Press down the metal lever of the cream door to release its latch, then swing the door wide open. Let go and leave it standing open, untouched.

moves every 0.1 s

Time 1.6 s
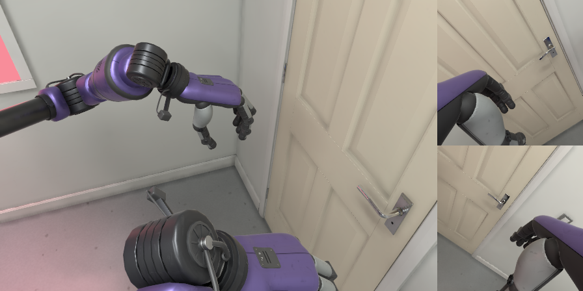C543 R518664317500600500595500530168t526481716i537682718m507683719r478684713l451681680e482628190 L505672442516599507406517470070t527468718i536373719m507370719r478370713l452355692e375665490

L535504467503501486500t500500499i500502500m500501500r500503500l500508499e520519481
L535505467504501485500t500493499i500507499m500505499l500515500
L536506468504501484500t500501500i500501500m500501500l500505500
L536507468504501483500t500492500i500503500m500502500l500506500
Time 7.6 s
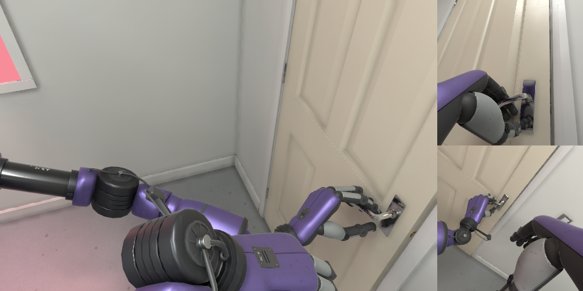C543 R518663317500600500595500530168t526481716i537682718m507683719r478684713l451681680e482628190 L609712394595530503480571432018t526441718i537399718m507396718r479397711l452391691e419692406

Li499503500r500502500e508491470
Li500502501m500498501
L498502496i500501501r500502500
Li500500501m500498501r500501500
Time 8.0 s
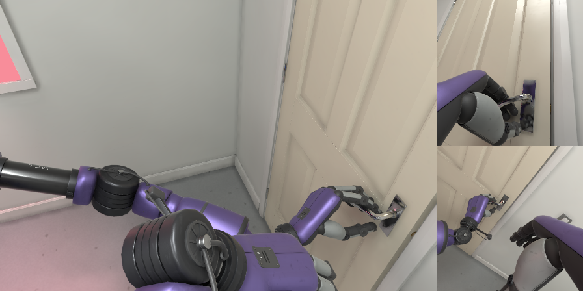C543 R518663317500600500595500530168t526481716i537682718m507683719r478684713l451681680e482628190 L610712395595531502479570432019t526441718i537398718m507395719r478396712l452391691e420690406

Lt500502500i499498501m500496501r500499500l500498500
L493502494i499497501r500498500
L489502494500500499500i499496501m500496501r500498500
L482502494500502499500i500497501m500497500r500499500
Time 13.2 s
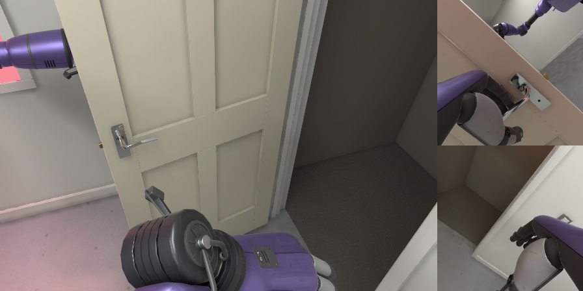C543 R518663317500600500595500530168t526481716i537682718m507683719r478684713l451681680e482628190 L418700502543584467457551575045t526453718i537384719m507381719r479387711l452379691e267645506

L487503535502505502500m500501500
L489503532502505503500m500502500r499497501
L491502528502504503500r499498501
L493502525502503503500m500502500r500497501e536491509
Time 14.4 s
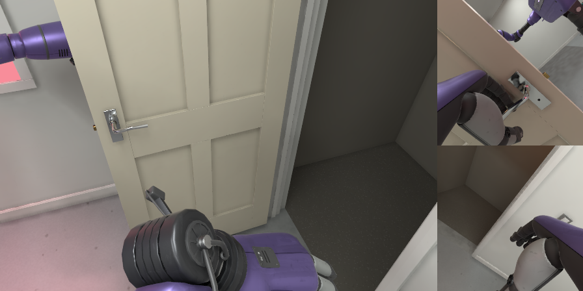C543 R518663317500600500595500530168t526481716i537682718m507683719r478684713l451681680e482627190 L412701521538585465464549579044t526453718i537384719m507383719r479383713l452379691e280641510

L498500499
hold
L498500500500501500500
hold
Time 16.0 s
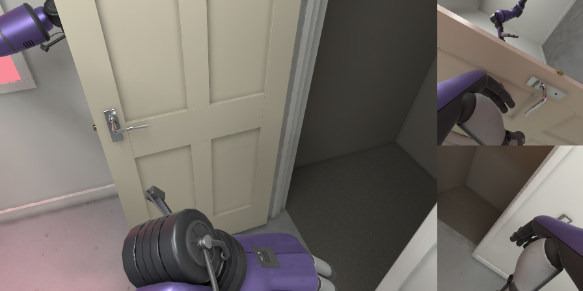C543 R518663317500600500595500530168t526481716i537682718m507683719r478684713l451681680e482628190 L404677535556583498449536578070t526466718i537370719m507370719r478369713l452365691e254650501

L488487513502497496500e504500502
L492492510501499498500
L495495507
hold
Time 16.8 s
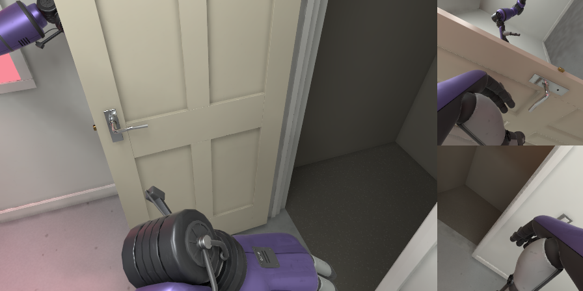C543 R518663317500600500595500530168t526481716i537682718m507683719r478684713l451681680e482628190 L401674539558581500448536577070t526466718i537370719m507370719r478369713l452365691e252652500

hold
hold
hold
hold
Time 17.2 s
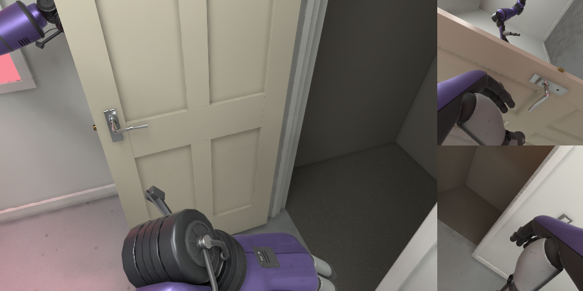C543 R518663317500600500595500530168t526481716i537682718m507683719r478684713l451681680e482628190 L401674539558581500448536577070t526466718i537370719m507370719r478369713l452365691e252652500

hold
hold
hold
hold
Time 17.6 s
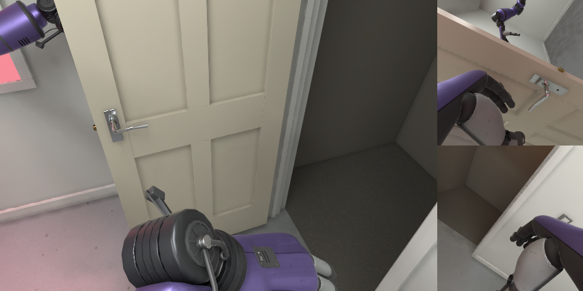C543 R518663317500600500595500530168t526481716i537682718m507683719r478684713l451681680e482628190 L401674539558581500448536577070t526466718i537370719m507370719r478369713l452365691e252652500

hold
hold
hold
hold
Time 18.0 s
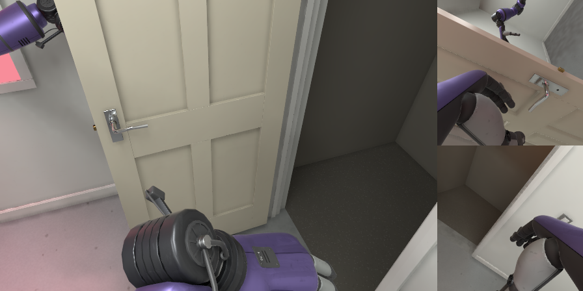C543 R518663317500600500595500530168t526481716i537682718m507683719r478684713l451681680e482628190 L401674539558581500448536577070t526466718i537370719m507370719r478369713l452365691e252652500

done
